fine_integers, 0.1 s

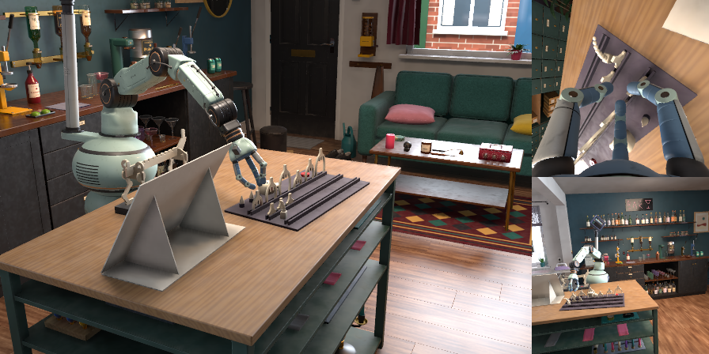R -254 -762 106, -7 -54 -84, 10 83 -54, 25, tips 0 -20 146, 17 10 147, -18 11 147. Base. Camera -1714 -1543 683, 84 43 -32, 46 -89 0
-25417,-76217,10611,-1802,-29720,8782,2484,0,-2037,14641,1743,990,14660,-1798,1055,14658,0,0,0

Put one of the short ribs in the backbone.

-25512,-76263,10211,-1931,-29689,8773,2483,0,-2048,14679,1719,984,14654,-1790,1048,14662,24,3,0
